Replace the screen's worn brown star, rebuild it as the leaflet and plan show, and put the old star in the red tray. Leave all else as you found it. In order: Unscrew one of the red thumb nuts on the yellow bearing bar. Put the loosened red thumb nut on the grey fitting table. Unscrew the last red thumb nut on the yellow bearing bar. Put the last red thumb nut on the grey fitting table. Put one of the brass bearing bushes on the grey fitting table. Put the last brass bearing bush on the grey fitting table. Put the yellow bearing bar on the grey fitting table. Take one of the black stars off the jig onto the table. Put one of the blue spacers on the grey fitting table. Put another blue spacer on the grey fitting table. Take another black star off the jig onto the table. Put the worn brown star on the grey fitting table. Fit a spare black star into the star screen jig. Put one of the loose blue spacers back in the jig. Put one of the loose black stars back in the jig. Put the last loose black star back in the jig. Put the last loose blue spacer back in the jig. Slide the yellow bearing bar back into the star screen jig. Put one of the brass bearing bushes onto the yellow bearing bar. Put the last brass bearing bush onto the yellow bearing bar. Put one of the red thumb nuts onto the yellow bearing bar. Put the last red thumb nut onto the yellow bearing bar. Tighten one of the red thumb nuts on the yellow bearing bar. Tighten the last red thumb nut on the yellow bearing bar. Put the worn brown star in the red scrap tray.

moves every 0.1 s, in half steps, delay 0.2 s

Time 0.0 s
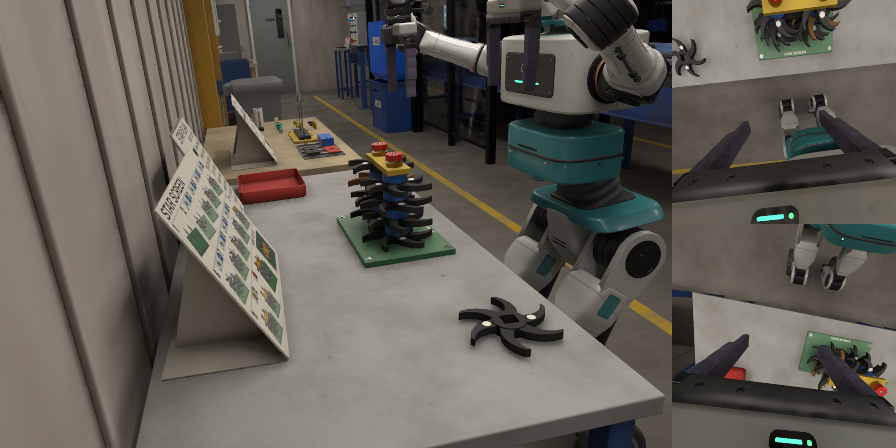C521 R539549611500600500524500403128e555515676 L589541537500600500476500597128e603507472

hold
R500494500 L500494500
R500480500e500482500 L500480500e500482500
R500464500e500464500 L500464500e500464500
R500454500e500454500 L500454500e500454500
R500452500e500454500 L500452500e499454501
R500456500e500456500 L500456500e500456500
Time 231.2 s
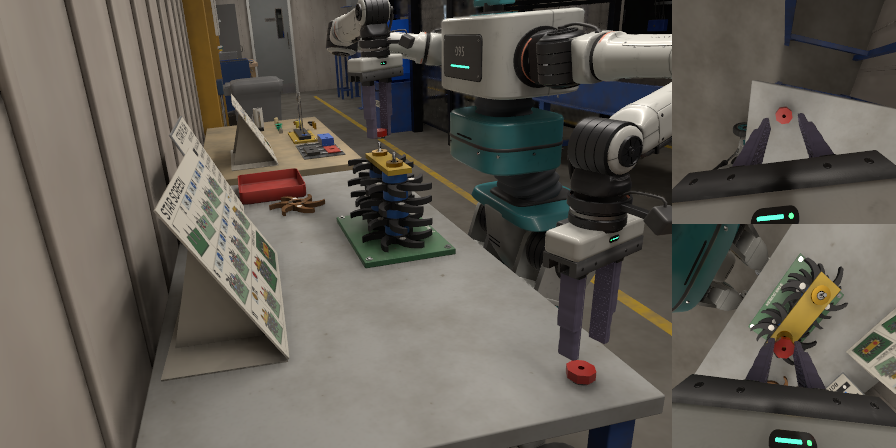C521 R520565554500600500428500431034e503511626 L574610400500600500414500448052e637523436

R500512500 L499536499
R500514500 L500532500
R500516500 L501528501
R500518500 L501516501
R500516500
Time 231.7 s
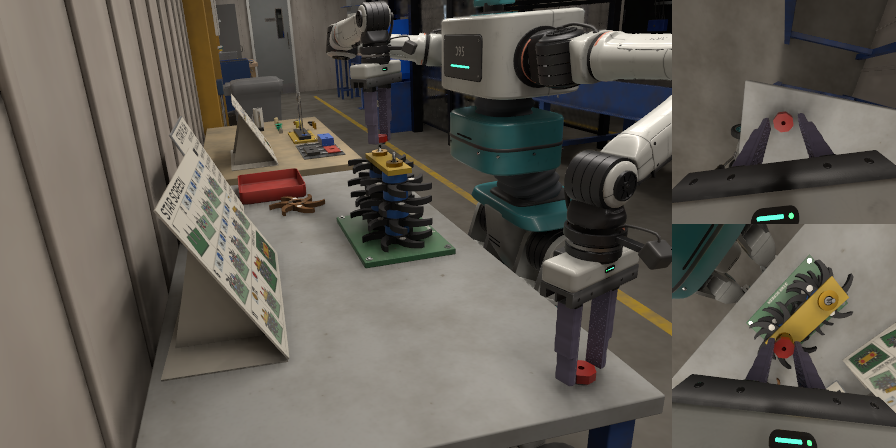C521 R520569554500600500434500425034e503513626 L574621400500600500414500448052e634524434

R500508500
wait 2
L500500500500500500460
L500500500500500500460
L501500499500500500460
hold
L500500500500500500461
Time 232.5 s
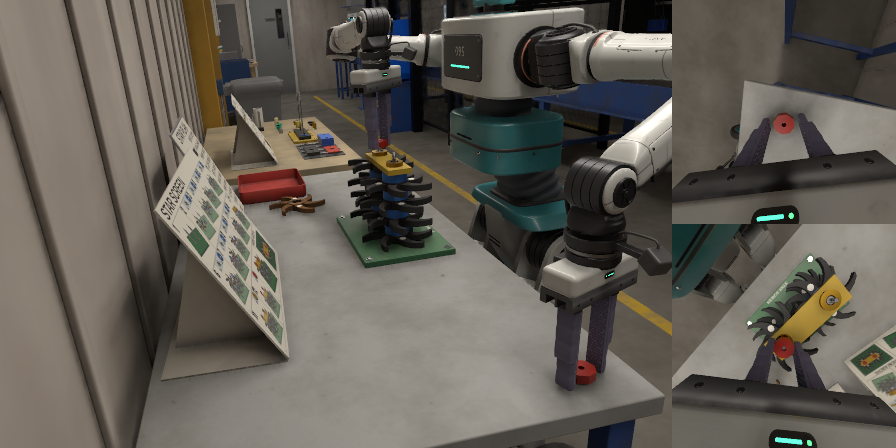C521 R520571554500600500434500425034e502514626 L574621400500600500414500448050e634523434

hold
L500492500
L500482500
L500470500
L499458499e512502505
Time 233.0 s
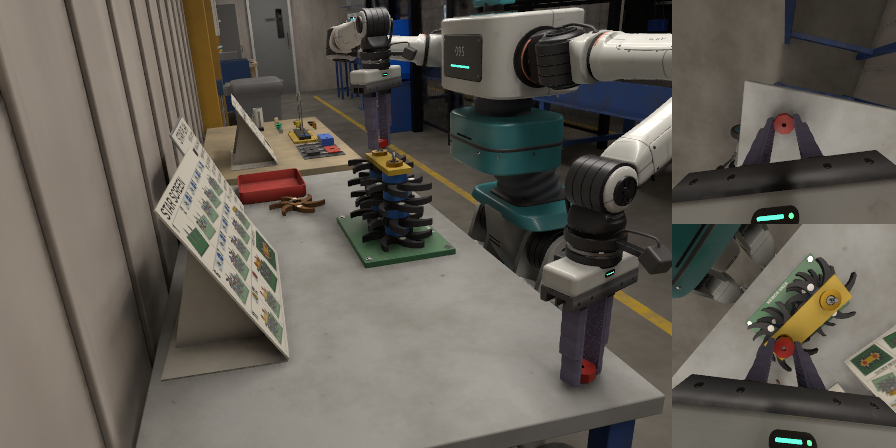C521 R520571554500600500434500425034e502514626 L574618400500600500414500448034e635523435

L500460500e512504505
L500470500e507500504
L500482500e506500503
hold
hold
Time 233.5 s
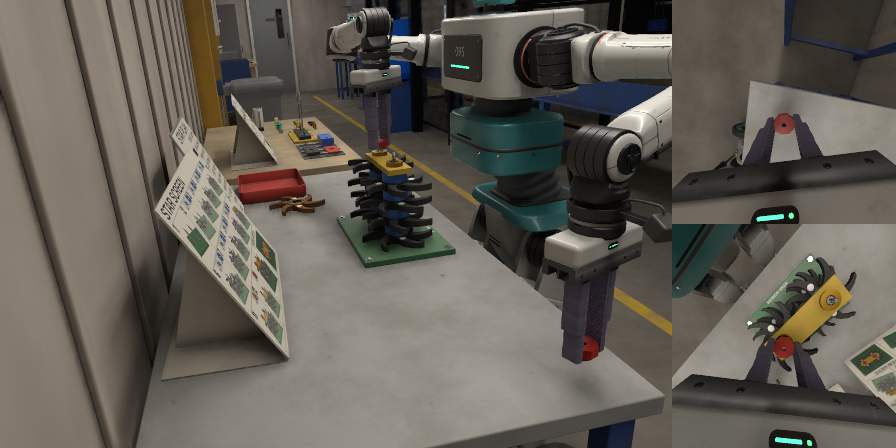C521 R520571554500600500434500425034e502514626 L574610400500600500414500448034e638523436

hold
R501502501500546500500
R501502501500592500500
R501502501500610500500
R501502501500612500500
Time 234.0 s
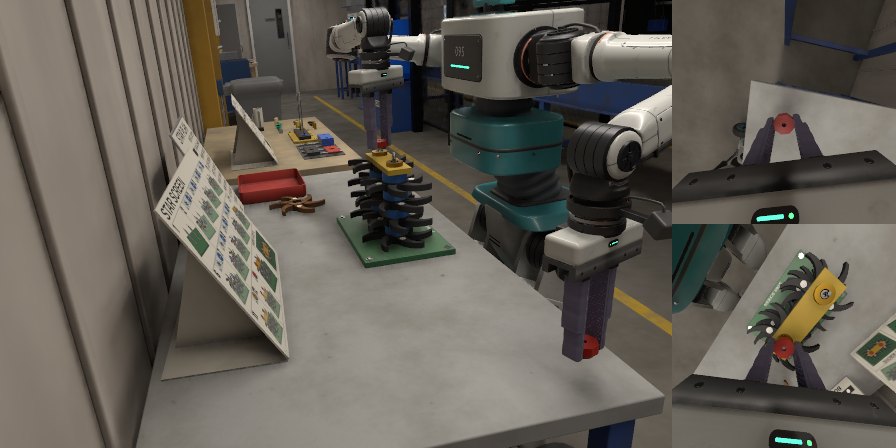C521 R520571554500600500408500460034e503513626 L574610400500600500414500448034e637524436

R501502501500612500500e504478504
R501502501500612500500
R501502501500612500500
R501502501500612500500
R501502501500612500500
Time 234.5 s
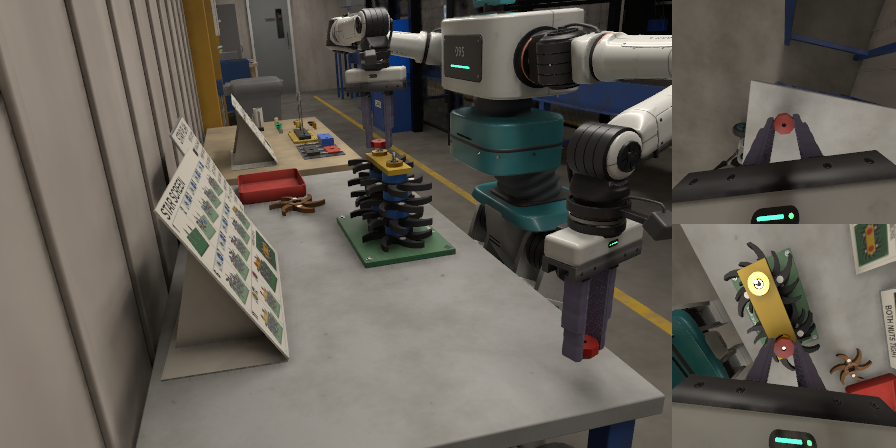C521 R520571554500600500414500550034e504508627 L574610400500600500414500448034e637524436

R501502501500612500500
R501502501500612500500
R501502501500612500500
R501502501500610500500e508474500
R501502501500612500500
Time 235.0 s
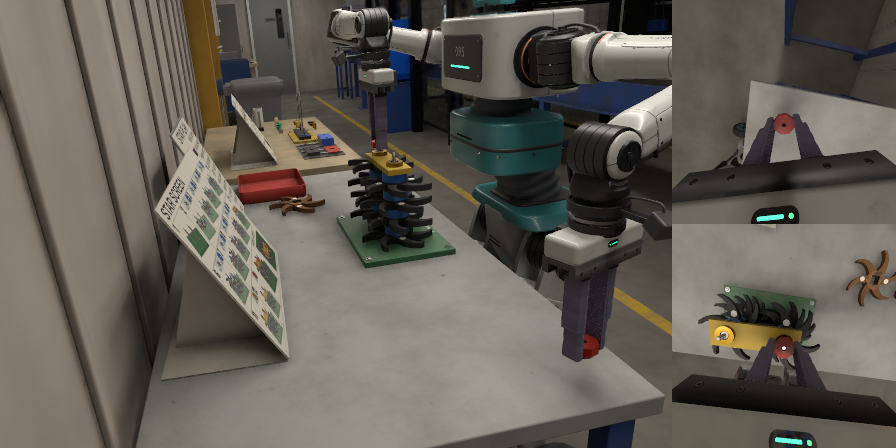C521 R520571554500600500500500600034e505503628 L574610400500600500414500448034e637524436

R503502500500612500500
R503502500501604501514
R503502500500564500513
R501502501500522500500
hold
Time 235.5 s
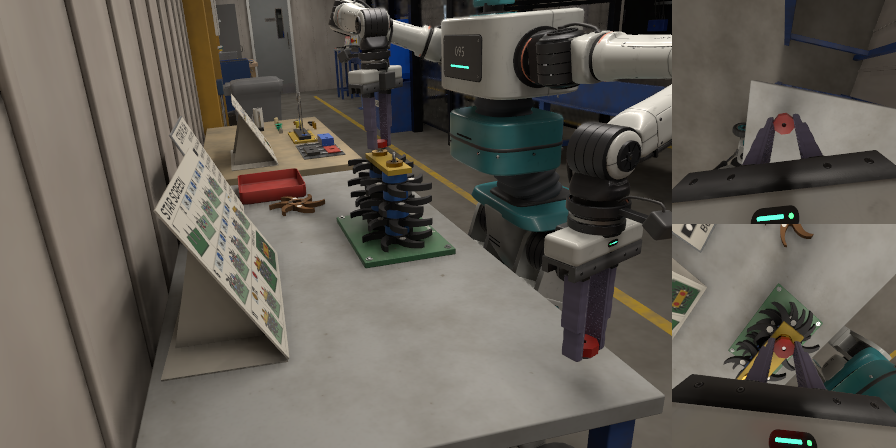C521 R520571554500600500579500562034e507497628 L574610400500600500414500448034e637524436

R499500499
hold
R499500499500492500500
R500500500500454500500
R500500500500412500500
R500500500500392500500
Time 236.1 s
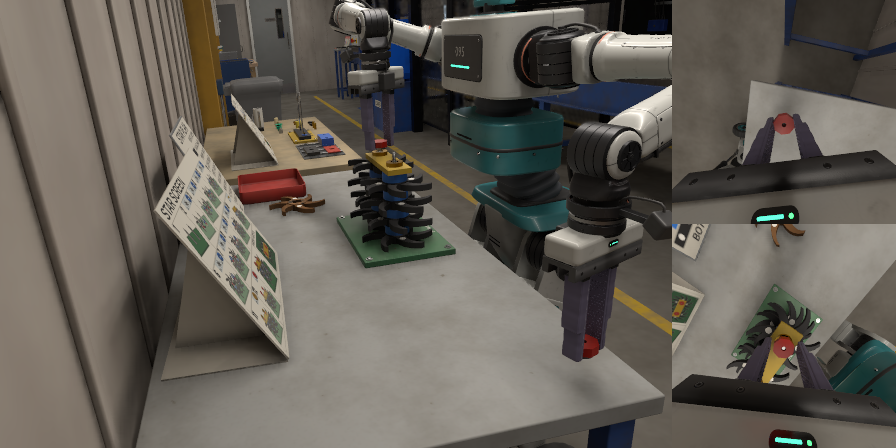C521 R520571554500600500570500572047e507498628 L574610400500600500414500448034e637524436

R500500500500388500500
R500500500500388500500
R500500500500388500500e494518500
R500500500500388500500
R500500500500388500500
